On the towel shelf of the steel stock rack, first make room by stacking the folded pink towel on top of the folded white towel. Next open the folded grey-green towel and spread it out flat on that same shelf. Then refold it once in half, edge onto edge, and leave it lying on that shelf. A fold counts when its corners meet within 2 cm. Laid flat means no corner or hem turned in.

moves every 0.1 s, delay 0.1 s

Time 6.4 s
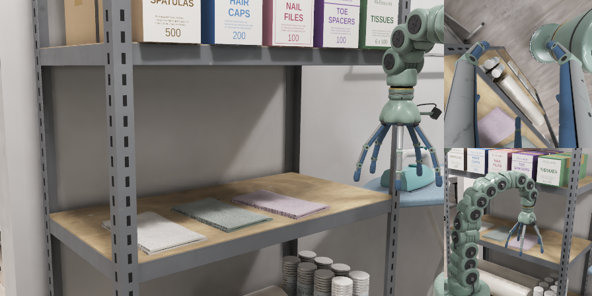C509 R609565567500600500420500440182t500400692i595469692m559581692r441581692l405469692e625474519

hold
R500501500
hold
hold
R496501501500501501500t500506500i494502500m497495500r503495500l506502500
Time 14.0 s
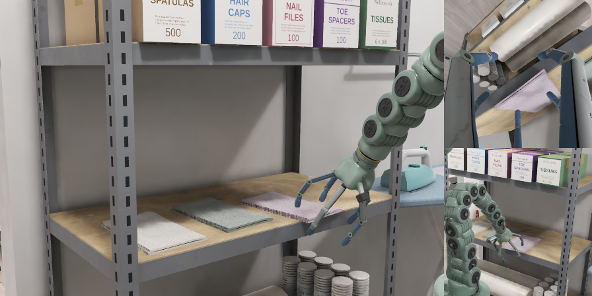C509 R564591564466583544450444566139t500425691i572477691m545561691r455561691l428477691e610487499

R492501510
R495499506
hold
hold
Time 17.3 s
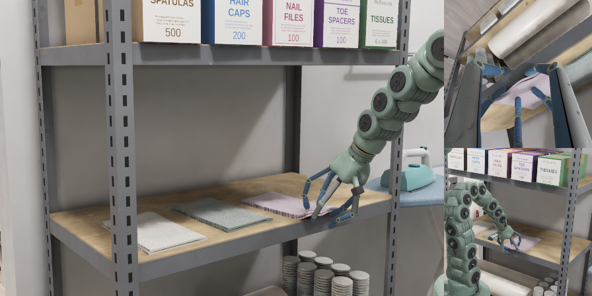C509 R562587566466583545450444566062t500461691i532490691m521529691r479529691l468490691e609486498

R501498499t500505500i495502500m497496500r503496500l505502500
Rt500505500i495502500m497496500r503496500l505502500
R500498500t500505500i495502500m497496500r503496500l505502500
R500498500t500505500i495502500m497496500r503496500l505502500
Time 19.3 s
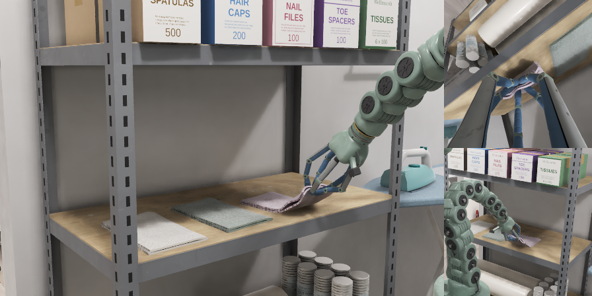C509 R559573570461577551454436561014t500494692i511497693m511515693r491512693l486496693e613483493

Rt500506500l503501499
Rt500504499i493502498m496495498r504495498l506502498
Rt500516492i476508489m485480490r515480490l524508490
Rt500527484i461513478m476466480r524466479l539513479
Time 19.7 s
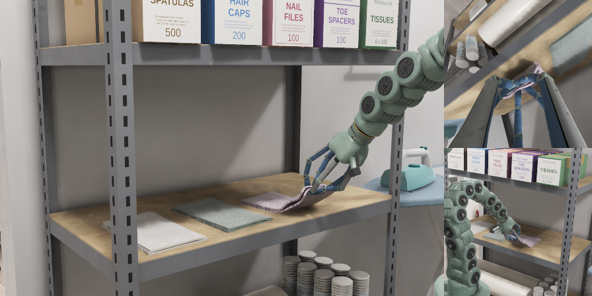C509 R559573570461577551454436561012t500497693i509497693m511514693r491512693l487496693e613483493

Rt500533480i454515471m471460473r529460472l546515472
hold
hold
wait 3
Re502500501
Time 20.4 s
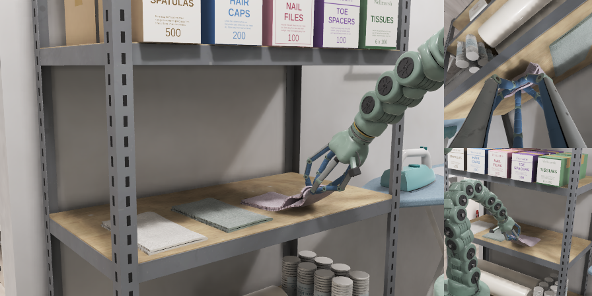C509 R559573570461577551454436561008t500499691i507498692m509512692r492511692l490497692e613483493

Re505499503
Re507499505
Re507499505
Re506499505
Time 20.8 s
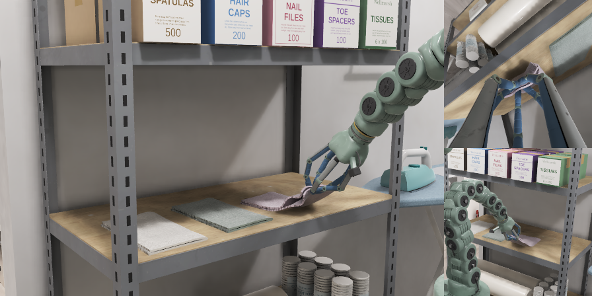C509 R559573570461577551454436561008t500499691i507498692m509512692r492511692l490497692e615482495

Re506499504
Re506500504
Re506500505
Re506500505
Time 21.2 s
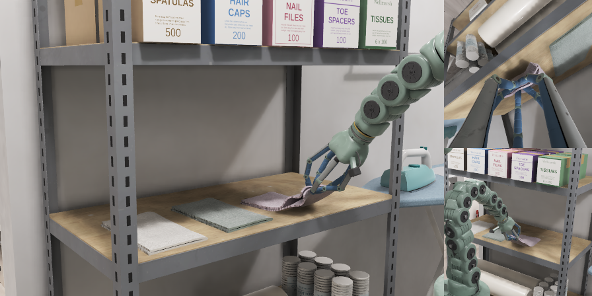C509 R559573570461577551454436561008t500499691i507498692m509512692r492511692l490497692e617482497

Re506500505
Re507500505
Re507501506
Re507501506
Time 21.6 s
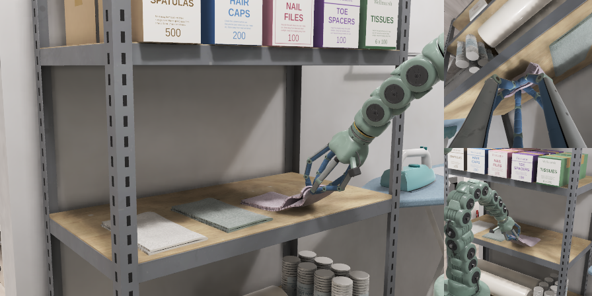C509 R559573570461577551454436561008t500499691i507498692m509512692r492511692l490497692e620482499

Re508501507
Re508501508
Re508502508
Re509503509
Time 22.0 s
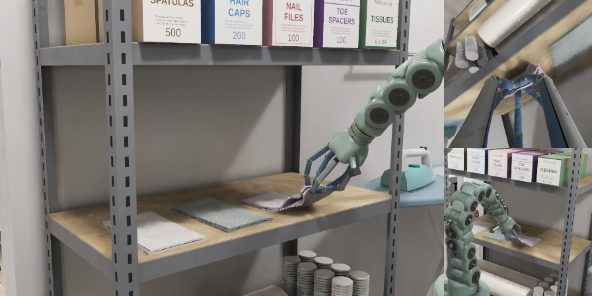C509 R559573570461576551454436561008t500499691i507498692m509512692r492511692l490497692e623483502

Re510504510
Re511505511
Re512507513
R501499500e512507513
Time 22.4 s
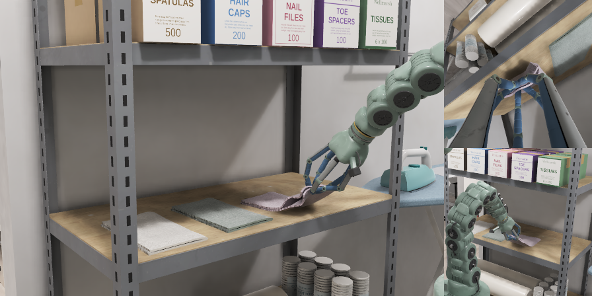C509 R559573570460576551454436561008t500499691i507498692m509512692r492511692l490497692e628485506

R498494502502502500500e505503505
R496489504503505501500e493496494
R492479507505509503500e482489483
R489470511507512504500
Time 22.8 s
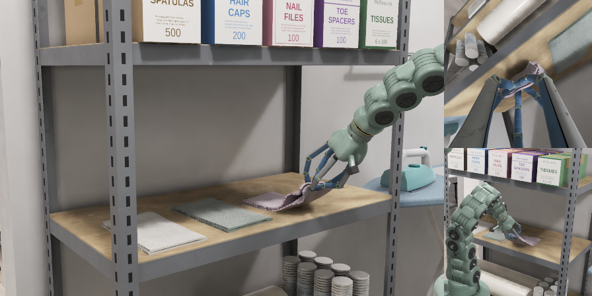C509 R559571571462575554456434561008t500499691i507498692m509512692r492511692l490497692e630486508

R484466513508514505500
R481465514510513505500
R478462516512508506500
R476463518513502506500
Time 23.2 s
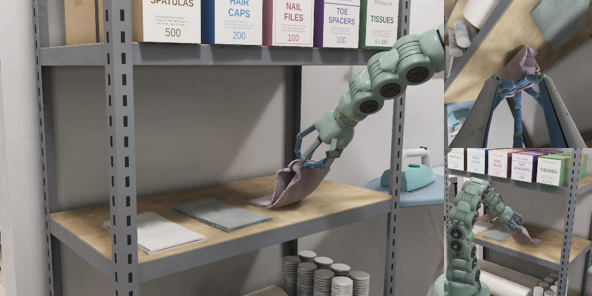C509 R553556578469566568472425560008t500499691i507498692m509512692r492511692l490497692e617480499

R473464520513499506500
R470465520514498507500
R468467519515498507500
R464471516514497507500
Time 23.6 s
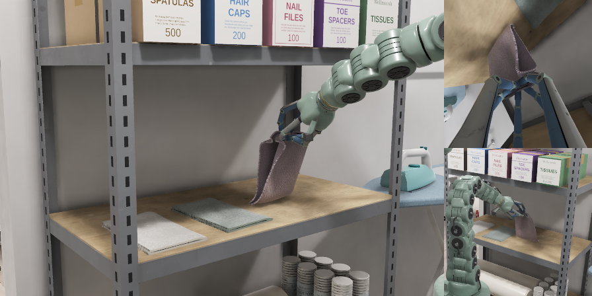C509 R541539587465549580480413545008t500499691i507498691m509512692r492512692l491497691e605480493

R458477510511497506500e462514489
R453483505508496506500
R450490499506495505500
R450496496505496505500
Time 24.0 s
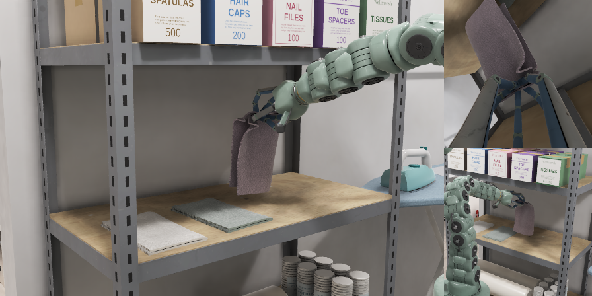C509 R523528592458534584486406531008t500499691i507498691m509512692r492512692l491497691e590484489

R449498493504496505500
R448501492503495505500
R449499491504495505500
R450500490504496504500
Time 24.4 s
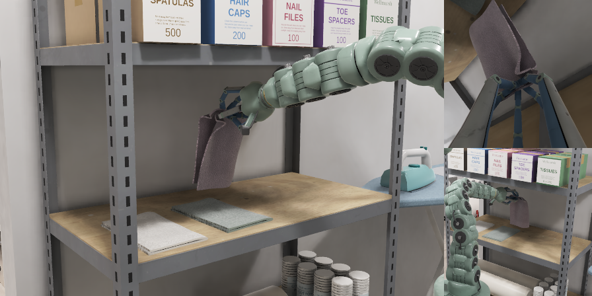C509 R500526589452527583491404525008t500500691i507498691m509512692r492512692l491497691e575491489

R450499489504496504500
R451500487503496504500
R454499485502496503500
R455499483501497502500
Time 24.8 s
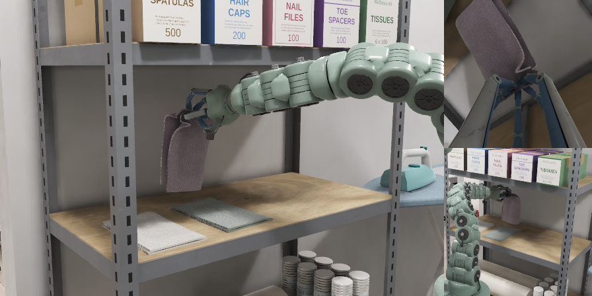C509 R478526584447521582494402521008t500500691i507498691m509512692r491512692l491497691e563498491

R456499481500497502500
R457501480500497502500
R457500479500497502500
R456499478e471521502
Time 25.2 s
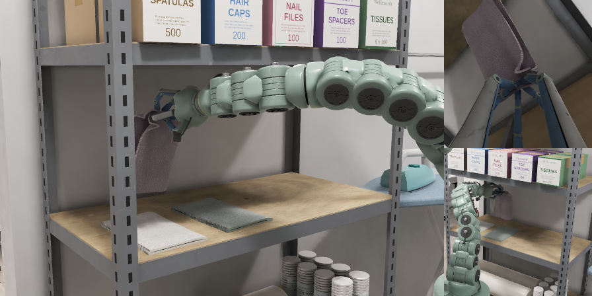C509 R459526576443520580495402521008t500500691i507498691m509512692r491512692l491497691e552504494

R460500480501498502500
R463501481501498502500
R473499487
R483500491501499501500
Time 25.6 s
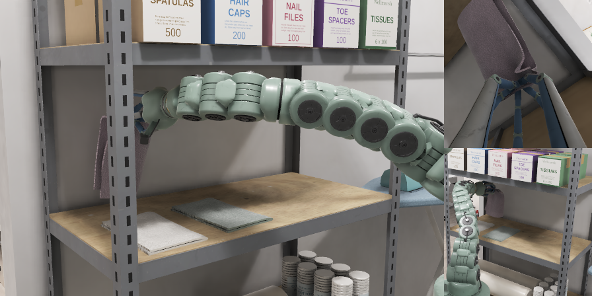C509 R441526567441520578496403522008t500500691i507498691m509512692r492512692l491497691e539515495

R493499496501499501500
hold
hold
hold
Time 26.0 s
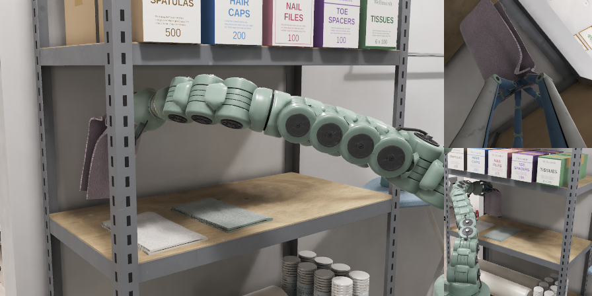C509 R436526565440519578497402522008t500500691i507498691m509512692r492512692l491497691e535520495

hold
hold
hold
hold
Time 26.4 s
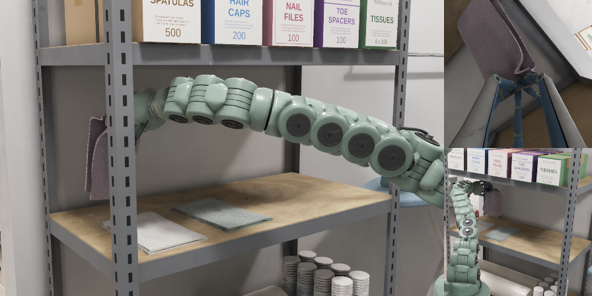C509 R437526565440519578497402521008t500500691i507498691m509512692r492512692l491497691e535520495

hold
hold
hold
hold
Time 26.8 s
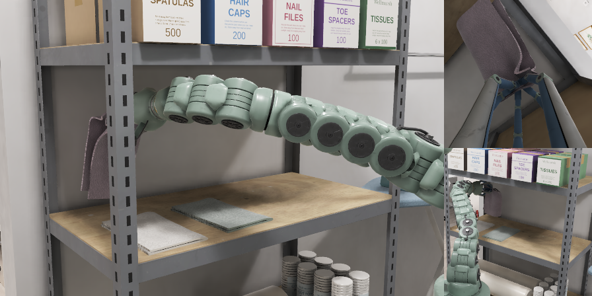C509 R437526565440519578497402521008t500500691i507498691m509512692r492512692l491497691e535520495

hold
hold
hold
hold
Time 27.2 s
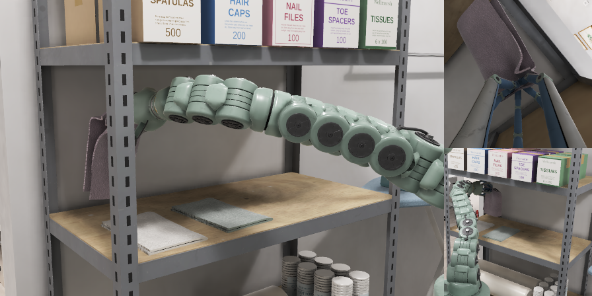C509 R437526565440519577497402521008t500500691i507498691m509512692r492512692l491497691e535520495

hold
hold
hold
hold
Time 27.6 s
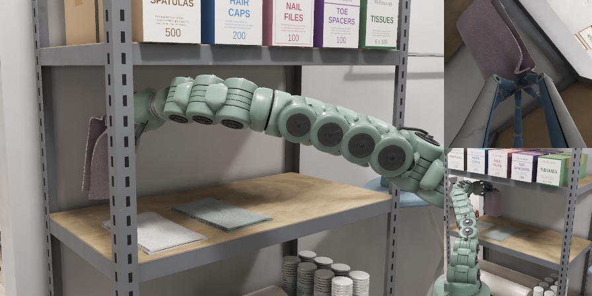C509 R437526565440519577497402521008t500500691i507498691m509512692r492512692l491497691e535520495

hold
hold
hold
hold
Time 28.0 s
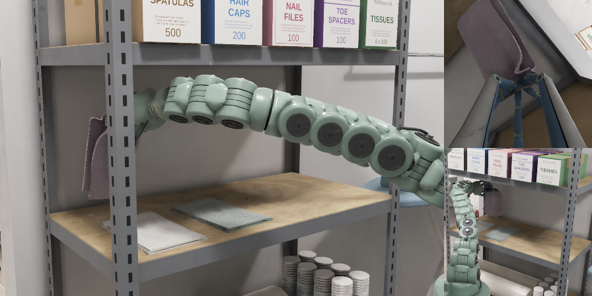C509 R437526565440519577497402521008t500500691i507498691m509512692r492512692l491497691e535520495

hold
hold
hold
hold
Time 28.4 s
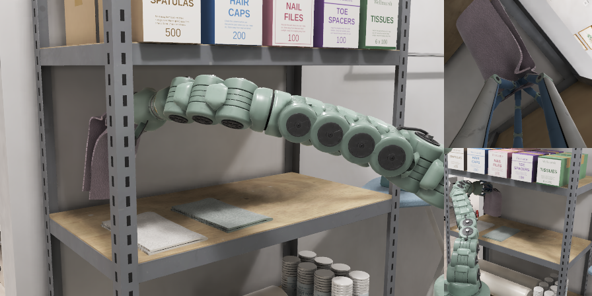C509 R437526565440519577497402521008t500500691i507498691m509512692r492512692l491497691e535520495

R502504499498500499500
R505510497496499497500
R510518493493499495500
R514524490491499493500
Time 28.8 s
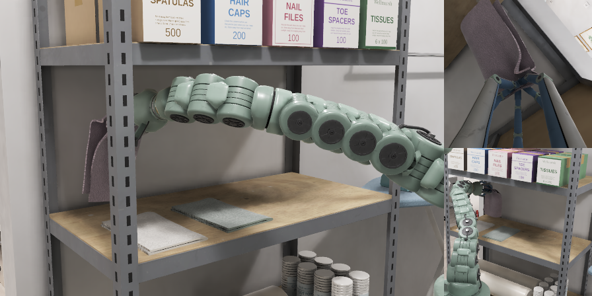C509 R437528564440522577495403524008t500500691i507498691m509512692r492512692l491497691e536518495

R517523485491499493500
R520519481492499493500
R521513476493500493500
R522510473493500493500
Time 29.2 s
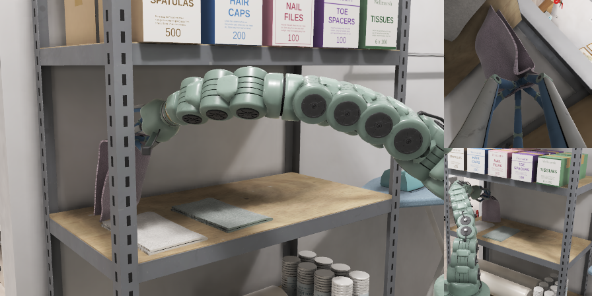C509 R444538558441536572485407535008t500500691i507498691m509512692r492512692l491497691e542509490

R521509471493499494500
R521508472494500494500
R520511472494500493500
R518515472493500493500
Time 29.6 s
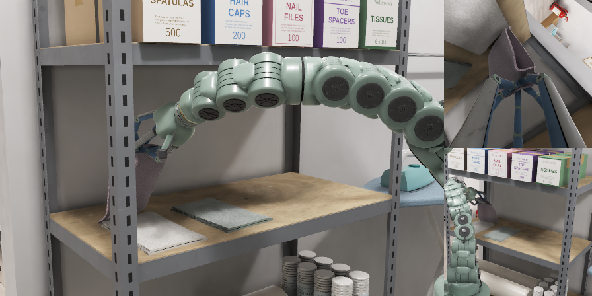C509 R454543546444547568478412542008t500500691i507498691m509512692r492512692l491497691e549502483

R517518475493500493500
R514522477493500493500
R514524478493499493500
R513524479493499494500
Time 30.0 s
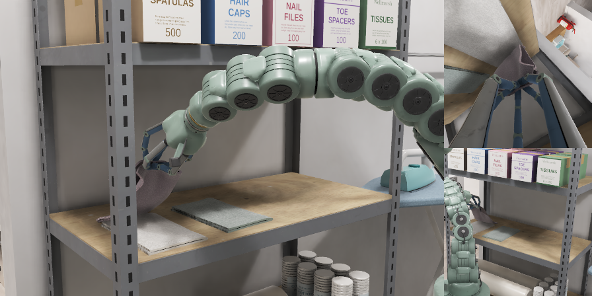C509 R461552534448558563469419550008t500500691i507498692m509512692r491512692l491497691e553498477

R511522481494500495500
R509521485495500495500
R507521488495500495500
R507520490495500495500
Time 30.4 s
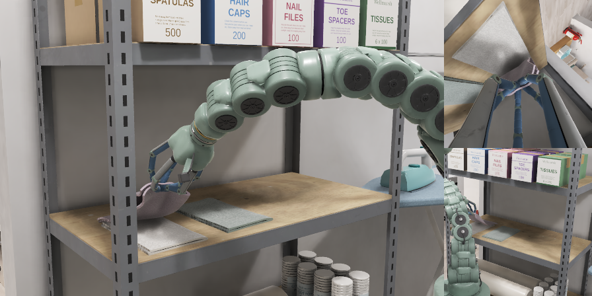C509 R466562526452567557463426556008t500500690i507498692m509512692r491512692l491497691e555498475

R506520490495500495500
R506519490495500495500
R506520490495500496500
R506519491496500496500
